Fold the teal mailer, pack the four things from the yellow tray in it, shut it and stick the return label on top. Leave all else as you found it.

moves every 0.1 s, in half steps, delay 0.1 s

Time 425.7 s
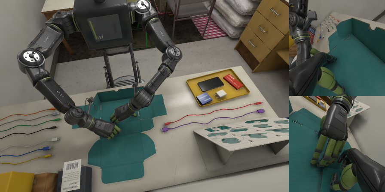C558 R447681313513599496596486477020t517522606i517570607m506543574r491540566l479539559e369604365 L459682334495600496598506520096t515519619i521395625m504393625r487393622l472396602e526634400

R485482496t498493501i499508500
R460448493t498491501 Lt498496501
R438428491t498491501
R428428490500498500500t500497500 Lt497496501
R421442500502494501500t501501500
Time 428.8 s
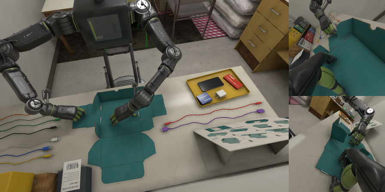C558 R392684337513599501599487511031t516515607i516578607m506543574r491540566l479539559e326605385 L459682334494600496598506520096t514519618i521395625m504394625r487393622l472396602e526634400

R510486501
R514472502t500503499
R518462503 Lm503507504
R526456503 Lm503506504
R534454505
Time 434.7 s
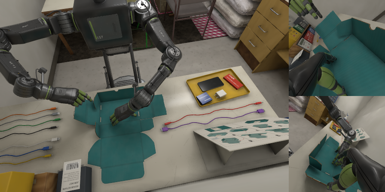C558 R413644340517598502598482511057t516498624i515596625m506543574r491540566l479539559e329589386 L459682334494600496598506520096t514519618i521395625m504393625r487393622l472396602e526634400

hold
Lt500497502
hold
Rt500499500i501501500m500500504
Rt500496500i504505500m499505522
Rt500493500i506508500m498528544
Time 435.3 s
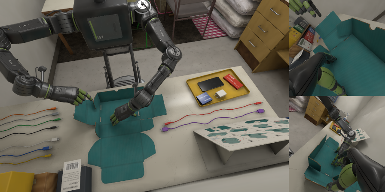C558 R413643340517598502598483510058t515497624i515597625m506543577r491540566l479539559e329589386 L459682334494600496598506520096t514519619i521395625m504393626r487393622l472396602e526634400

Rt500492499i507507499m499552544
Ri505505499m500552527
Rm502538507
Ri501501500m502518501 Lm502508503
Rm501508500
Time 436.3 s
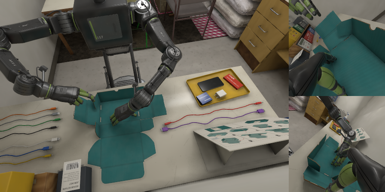C558 R415643340515599498598485510096t515488623i524606624m506606625r491540566l479539559e331586385 L459682334496600497598504519096t514517620i521395625m504393626r487393622l472396602e526633399

R546494505486502506500 L523426521504494493500t501483506i500506502m500504500r500506500l500504502
R548496507486500506500 L533408536501490496500t501471506i500512503m499505500r500505500l500504502
R550500506487500509500 L542416551499490502500t501459502i499520503m500510500l500503502
R554510501487500509500e555468480 L547428563497488510500t500506498i500498499m500502499l500499500
R557520497490500507500 L545442575496488515500i500491497m500500499l501500500
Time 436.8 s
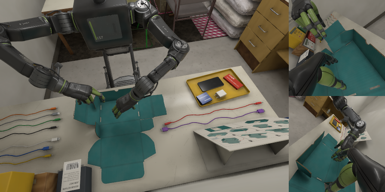C558 R428643339508599485599494511096t515488623i524606624m506606625r491540566l479539559e342578381 L467663342498600498596503526055t515479628i521414629m504404626r488400622l472401605e541624407

R557528497490500507500 L542454585493488523500t499516498i500497498m500515499r500517501l500511504e582498594
R550534500490500506500 L539462588492488527500t500507499i500498500m500501500r500505500l500504502
R537542500493500504500 L535478581492484527500t500486501i500505501m500503500r500502500l500501501
R523548500493500502500 L530492569491480524500t500501499i500498499r500495499
R513550499 L523500557492476521500t501486500i500507500m500505499
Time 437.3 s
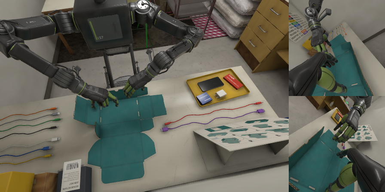C558 R442653338502597478599501511096t515488623i524606624m506606625r491540566l479539559e356576375 L478653364477597489589526538071t515494626i521407627m504407626r488407622l472406607e560624435

R506554500496500499500 L519504549491472518500t501475498i500513500m500509499
R504556499 L514512539491470516500t500503499i500498499m500499500
R502558501496500499500 L512516532492470514500t499515498i500494498m500495500
R500558500 L506522523490470512500t499521499m500493500
R500554500 L502524515492470508500t500510499
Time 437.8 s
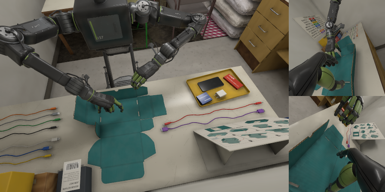C558 R444669337502597474599501511096t515488623i524606624m506606625r491540566l479539559e362583371 L483656374467590473570543557070t515494625i521408626m504409625r488406621l472405607e566620457

R498534499 L497514510495480505500
R498512501 L496504505
hold
hold
hold
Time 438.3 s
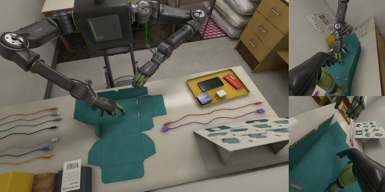C558 R444675337502597474599501511096t515488623i524606624m506606625r491540566l479539559e363585370 L483658375468588466561547563077t515499624i521407625m504407625r488406621l472405607e566620460

hold
R497498503
R496496505 L496498501
L494498500
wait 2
R498498501 L499498502500500500500
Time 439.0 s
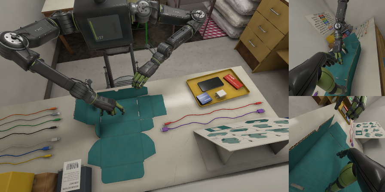C558 R444675337502597474599501511096t515488623i524606624m506606625r491540566l479539559e363585370 L482658375468588466561547563077t515499624i521407625m504407625r488406621l472405607e566621460

Lt500501500m500501500
Lt500504500i498496500m500514497r500509500l500503501
Lt500508500i496491500m500535482r500530491l502520503
Lt500510499i495489499m502546460r502552464l506548491
Lt500509499m502533455r503543449l507553464
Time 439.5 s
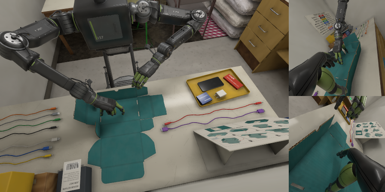C558 R444675337502597474599501511096t515488623i524606624m506606625r491540566l479539559e362585370 L483658375468588466561547563074t515506624i518399625m504433615r487427617l474418610e566620460

Lr502521456l504533452
hold
Lm500501496l499498485
Lt500496501i500501500l500499496
R498512501 L496514501t500492502i500511502l501500498
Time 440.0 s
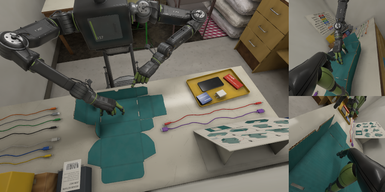C558 R444675337502597474599501511096t515488623i524606624m506606625r491540566l479539559e362585370 L483658375468588466561547564071t515512623i515395624m506457575r490460567l478461561e566620460

R499536504 L496538501
R499542504 L496550499t500495501
R499528502 L497548497t500498500i500503500
R495524503 L497540497t500498500
R495526503 L500534494t500497500
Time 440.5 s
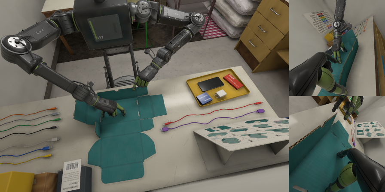C558 R444680338505596474599498511096t514488623i523606624m506606625r491540566l479539559e363589369 L482669375468588466561547563057t515503625i516406626m506457574r490460566l479461560e565626458

R496526501t501500500 L501528490t500497500
Rt502500500i502499500m501500500 L501522488t500494501i500507501m500500499r500500499l500500499
L500514485500504500500t500499500i499500500m500499500
Rm502501500 L499504481500508500500t500494501i500508501m500500499
Rt503501501i503499501 L504498480502512501500t500486500i500514500m500500497r500500497l500500498
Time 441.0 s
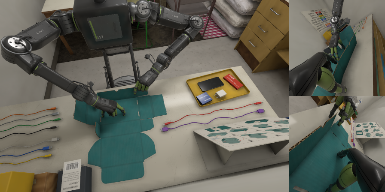C558 R444680338505596473599498511096t514487622i522606624m506606625r491540566l479539559e363590369 L482675373467588466563547562050t515499625i515409626m506456574r490460566l479461559e564627455

L503494482502516501500t501481500i501520499l501500497
Rt503502501 L504494480500516500500t500507499i500492499m500500501r500500501l500500501
L503494482500516500500i500484499r500500502l500500502
Ri503499500 L502490478500520500500t499517498i499483499l500500502e493512479
L500486469500528500500t499510498r500499501
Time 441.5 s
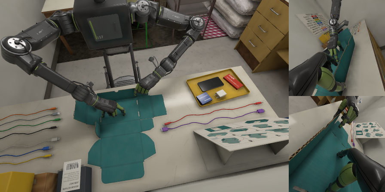C558 R444680338505596473599498511096t514487623i523606624m507607625r491540566l479539559e363590369 L482674368463588472571547553049t516498625i515410626m506457574r490460565l478461559e563626449

Rt503502501 L493482460500534500500
Ri503498501m500500501 L479478457500536500500t499503499
L468474460498536499500t498500499
R495528503t503502501 L460476474500534500500t498497500
Ri503498500m499500500 L451480488501528498500t498496500
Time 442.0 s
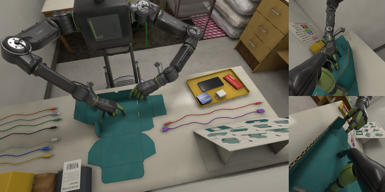C558 R444680338505596473599497511096t515487623i523606624m507606625r491540566l479539559e363590369 L477669359455588485584547527059t515506623i515407625m506457574r490460566l479461560e556633432

Rt503503501i503498500 L436482498501518496500t499495501
Ri503497500 L427488508501508496500t500495501e480490459
Ri503496501m499500500 L431494516502500494500
Ri503494502 L445500524502496492500t502495501
Rt503504502i502492503 L461508526502494494500t502495501
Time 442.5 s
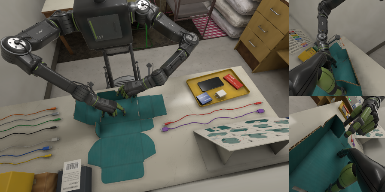C558 R444680338505596473599498511096t515486622i524607623m506606625r491540566l479539559e363590368 L460666361458590491588543518055t513502624i515407625m506457574r490460566l479461560e551630422

Ri502489504 L475510522501496496500
Rt504505502i502487504 L488506511t502497501
Ri502487504
Ri502486503 Lt502498500
Lt502499500
